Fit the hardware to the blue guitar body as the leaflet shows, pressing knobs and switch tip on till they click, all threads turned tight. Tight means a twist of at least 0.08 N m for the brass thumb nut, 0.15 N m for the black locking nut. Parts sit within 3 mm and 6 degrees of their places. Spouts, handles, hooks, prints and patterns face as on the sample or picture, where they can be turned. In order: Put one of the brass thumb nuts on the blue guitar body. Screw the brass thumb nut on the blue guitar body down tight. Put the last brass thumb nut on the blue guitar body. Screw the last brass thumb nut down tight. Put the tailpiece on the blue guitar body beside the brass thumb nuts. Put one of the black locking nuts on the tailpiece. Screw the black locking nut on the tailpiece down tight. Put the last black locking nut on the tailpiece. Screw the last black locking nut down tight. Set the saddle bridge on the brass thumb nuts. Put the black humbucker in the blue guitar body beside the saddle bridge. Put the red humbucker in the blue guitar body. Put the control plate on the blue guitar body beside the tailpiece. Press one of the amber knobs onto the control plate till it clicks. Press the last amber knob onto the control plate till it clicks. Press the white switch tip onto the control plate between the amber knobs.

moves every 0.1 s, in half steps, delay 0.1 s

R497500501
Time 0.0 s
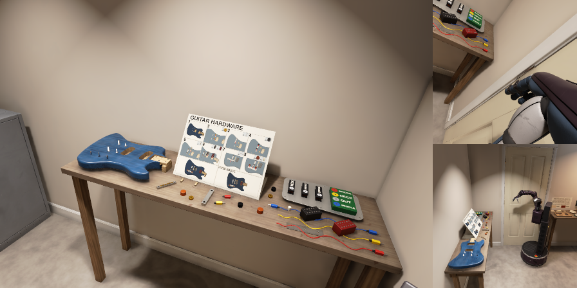C526 R580600293500600500575500566081t513490603i518589604m503590605r489590602l476588586e567569211

hold
Ri501500500r500491501l500498501
Rm501500500r500464495l502480506
Ri502500500m502500500r502446473l505455497
Rr502457456l506448473
Rr502480463l503468461
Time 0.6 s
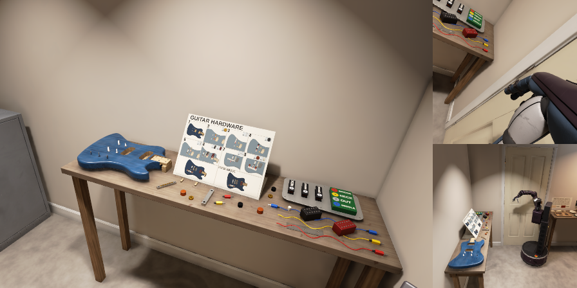C526 R580600293500600500575500566081t513490603i519589604m505590605r490543587l479554589e567569211

Rl501489471
Rl500500486
Rr500500496l501500495
R497498501
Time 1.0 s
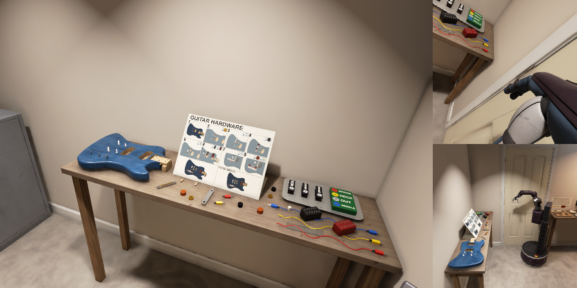C526 R580600293500600500575500566081t513489603i520589604m505590605r491533559l482532552e567569211

R497492501r500501497e500492500
R497484501r500500499e500484500
R497476501r500500499e500476500
R500470500e500470500
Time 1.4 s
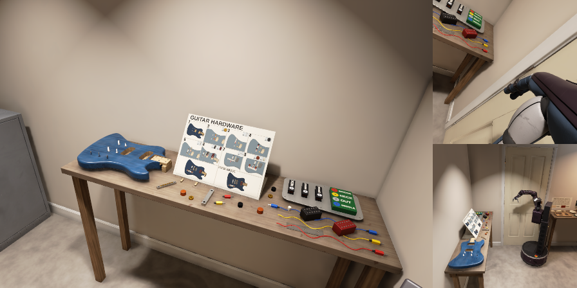C526 R580598293500600500575500566081t513489603i520589604m505590605r492534556l482532551e567567211

R500464500e500462500
R497456501e500456500
R497450501e499454502
R497442501e498454504
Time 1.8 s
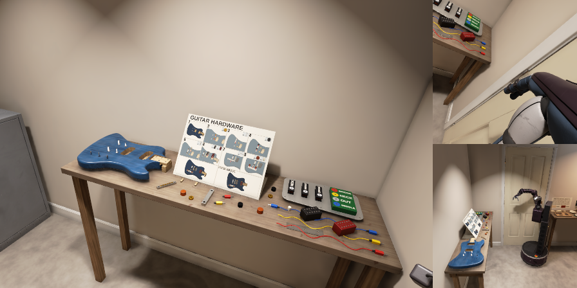C526 R580590293500600500575500566081t513489603i520589604m505590605r492533556l482532551e567559211

R497446501e499456502
R497454501e500456500
R497458501e500456500
R497456501e500456500
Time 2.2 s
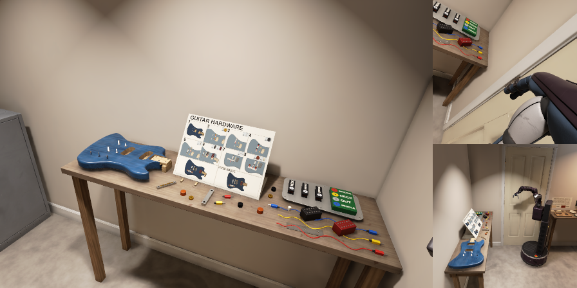C526 R580580293500600500575500566081t513489603i520589604m505590605r492533556l482532551e566550211

R497454501e500456500
R497456501e500454500
R499456502e500454500
R497454501e500454500
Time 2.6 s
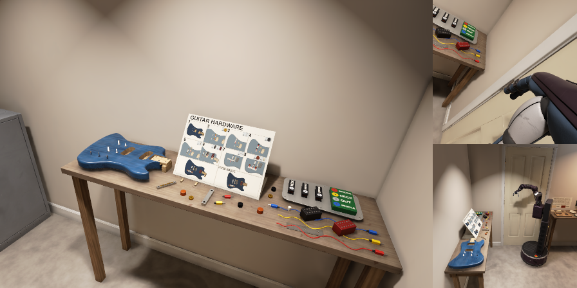C526 R580571293500600500575500566081t513489603i520589604m505590605r492533556l482532551e566541211

R497454501e500454500
R497452501e500454500
R497454501e500454500
R497456501e500454500
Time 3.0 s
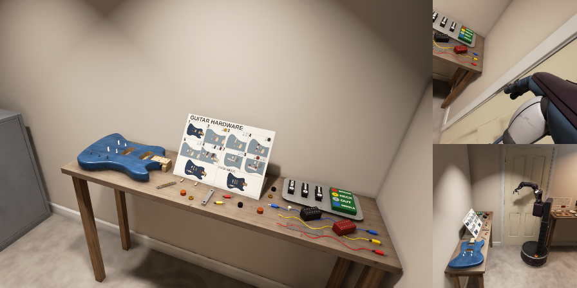C526 R580563293500600500575500566081t513489603i520589604m505590605r492533556l482532551e566534211

R497454501e500454500
R498452499e500454500
R497454501e500456500
R497456501e500456500
